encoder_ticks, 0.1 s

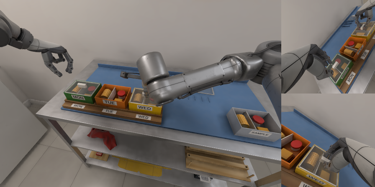R joints 87 44 -80 133 54 -99 120, 558 -31 117, 6 4 -100, 97 -23 4, 12, tips 16 37 133, 25 65 135, 7 66 134, -11 45 62. L joints 85 94 -71 123 99 -54 16, 585 327 214, 0 0 -100, -82 57 0, 21, tips 15 -32 135, 25 -69 136, 7 -69 136, -11 -44 71. Torso joints 636. Base. Head 0 42. Camera 139 2 491, 74 0 -67, 0 -100 0
3040,2549,1142,3565,2658,916,3417,12,16,37,133,25,65,135,7,66,134,-11,45,62,3011,3114,1246,3443,3172,1433,2230,21,15,-32,135,25,-69,136,7,-69,136,-11,-44,71,636,0,0,2048,2047,2525

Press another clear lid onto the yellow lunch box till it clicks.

3040,2549,1142,3565,2658,916,3417,12,16,37,134,25,65,135,7,66,135,-11,44,65,3010,3114,1245,3443,3171,1434,2231,21,15,-33,134,25,-69,135,7,-69,135,-11,-43,72,636,0,0,2048,2047,2525
